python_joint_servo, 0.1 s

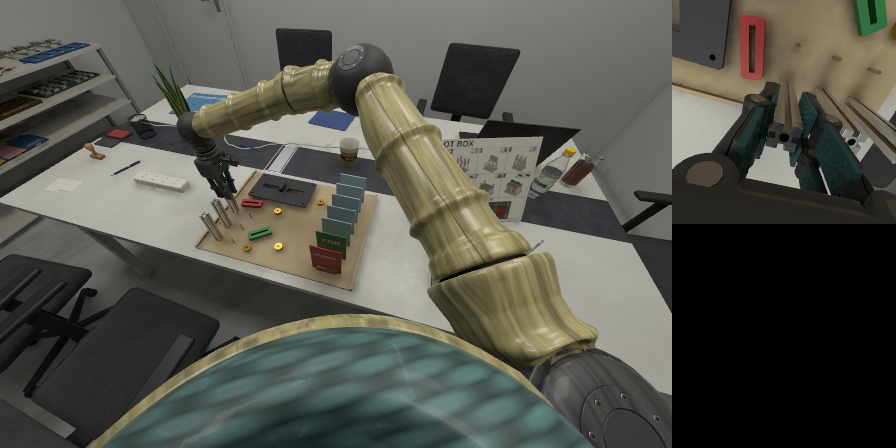R joints 105 0 60 71 -65 -68 4, 818 191 129, 0 -1 -100, -85 52 0, 21. Torso joints 616. Base. Head -15 51. Camera 124 -20 709, 61 -16 -78, -26 -97 0
arm.servo_j([1.826, 0.001, 1.044, 1.242, -1.133, -1.188, 0.061])
arm.gripper.move(0.021)
torso.move(0.616)
base.move(0.000, 0.000, 0.000)
head.move(-0.260, 0.890)

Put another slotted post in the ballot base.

arm.servo_j([1.838, 0.002, 1.046, 1.246, -1.125, -1.194, 0.061])
arm.gripper.move(0.000)
base.move(0.000, 0.000, 0.001)
head.move(-0.259, 0.890)
